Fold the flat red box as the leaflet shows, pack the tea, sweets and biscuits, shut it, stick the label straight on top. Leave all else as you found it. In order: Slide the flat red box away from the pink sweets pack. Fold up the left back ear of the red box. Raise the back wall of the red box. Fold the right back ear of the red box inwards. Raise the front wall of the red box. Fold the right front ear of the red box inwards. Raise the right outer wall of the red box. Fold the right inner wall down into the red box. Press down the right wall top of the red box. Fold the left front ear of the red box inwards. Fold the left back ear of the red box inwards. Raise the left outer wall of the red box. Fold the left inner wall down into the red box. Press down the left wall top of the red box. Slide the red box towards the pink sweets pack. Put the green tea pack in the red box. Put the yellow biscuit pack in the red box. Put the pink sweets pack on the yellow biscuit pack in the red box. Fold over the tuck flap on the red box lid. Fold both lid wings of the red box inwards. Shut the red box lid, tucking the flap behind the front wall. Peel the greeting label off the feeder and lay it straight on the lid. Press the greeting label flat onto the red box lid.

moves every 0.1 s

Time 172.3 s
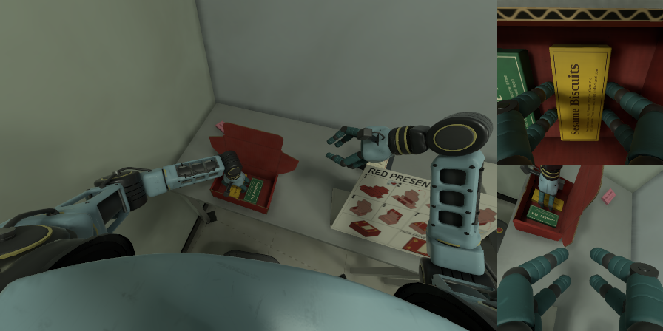C558 R557597323450575543514458590024t519479631i519520630m481520630r481480630e596604242 L482677333503599510406500533054t519535631i519465631m481465631r481535631e416599292 E508558

Rt500499501m500502501r500498501 Lt500508500i500492500m500492500r500508500
Lt500506500m500494500r500506500
Li500496500
L499498499i500499500r500501500
L499492499
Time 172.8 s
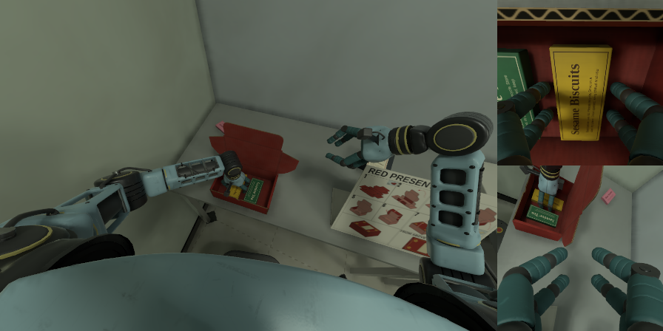C558 R557597323450575543514458590026t519479631i519521631m481521631r481479631e596604242 L482677333503599510406500533067t519541631i519459631m481459631r481541631e416599292 E508558

L499483499
L499468500
L499456500
L499448499
L500449499
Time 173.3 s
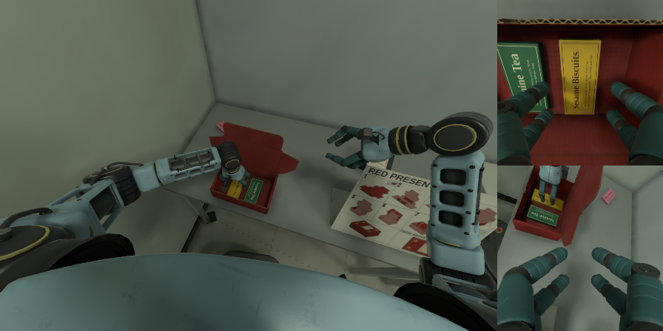C558 R557597323450575543514458590026t519479631i519521631m481521631r481479631e596604242 L482662333504599510406500533067t519542631i519459631m481459631r481541631e413596293 E508558

L500463499e494487508
hold
hold
L499498499
hold
hold
